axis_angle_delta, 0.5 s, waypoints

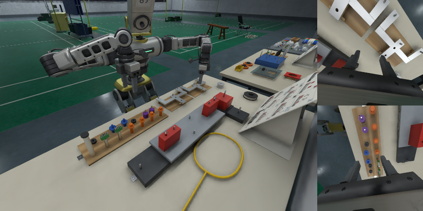R 329 -270 244, 0 0 -100, 100 9 0, 60. L 366 255 127, 1 0 -100, -52 86 -1, 58. Base. Camera 846 -560 559, -60 54 -58, 67 75 1

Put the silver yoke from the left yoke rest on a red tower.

right position: 0.0 0.0 0.0; rotation: -0.85 -0.52 0.05 0.1
left position: -9.4 8.2 -4.1; rotation: 0.00 0.01 -1.00 29.4
base: 0.0 0.0 0.0
